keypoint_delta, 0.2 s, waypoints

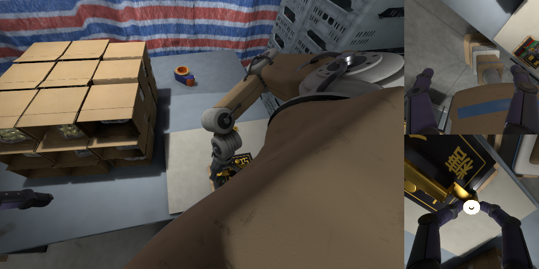R 68 632 238, 0 100 0, -64 0 -77, 22, tips 0 -20 146, 0 19 147. L -264 226 -7, 0 100 0, 67 0 74, 126, tips 0 75 146, 0 -74 147. Base. Head -48 56. Camera 774, 0 83 56, 100 0 0

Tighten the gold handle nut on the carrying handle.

R500499501486501512513501485t500498500i500502500 L500500500
